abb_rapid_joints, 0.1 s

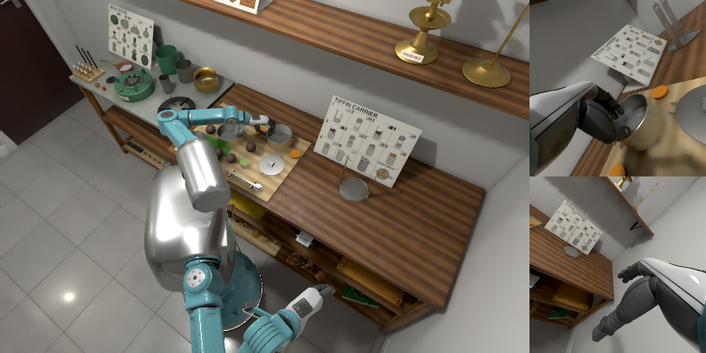R joints 117 88 -52 113 113 -87 6, 381 -361 418, 23 13 -97, 84 48 26, 96, tips 15 -12 123, 21 106 124, 4 106 125. L joints 113 128 -111 126 65 -29 14, 365 532 111, 34 5 -94, -93 -12 -34, 26, tips 15 -26 124, 21 -67 125, 4 -68 125. Torso joints 255. Base. Camera 281 -536 1296, 3 56 -83, 99 -12 -5
T_ROB_R: MoveAbsJ [117.1,87.8,-51.9,113.4,112.6,-87.0,6.4], vmax, fine, tool0;
T_ROB_R: g_MoveTo 96.0;
T_ROB_R: Set_thumb [15.0,-12.0,123.1];
T_ROB_R: Set_index [21.2,105.6,124.3];
T_ROB_R: Set_middle [4.1,106.3,125.3];
T_ROB_L: MoveAbsJ [112.5,128.0,-111.2,125.5,65.3,-29.3,14.0], vmax, fine, tool0;
T_ROB_L: g_MoveTo 25.8;
T_ROB_L: Set_thumb [15.1,-26.4,124.4];
T_ROB_L: Set_index [21.0,-66.9,125.2];
T_ROB_L: Set_middle [4.2,-67.6,125.0];
Set_torso [254.6];
Set_base [0.0,0.0,0.0];

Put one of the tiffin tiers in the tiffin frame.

T_ROB_R: MoveAbsJ [117.2,87.7,-51.9,113.3,112.6,-87.0,6.5], vmax, fine, tool0;
T_ROB_L: MoveAbsJ [112.8,127.9,-112.2,125.2,64.5,-28.7,14.3], vmax, fine, tool0;
T_ROB_L: g_MoveTo 25.7;
T_ROB_L: Set_thumb [15.4,-26.9,124.4];
T_ROB_L: Set_index [21.0,-66.3,125.5];
T_ROB_L: Set_middle [4.3,-67.7,124.9];
Set_base [-0.2,0.0,0.0];
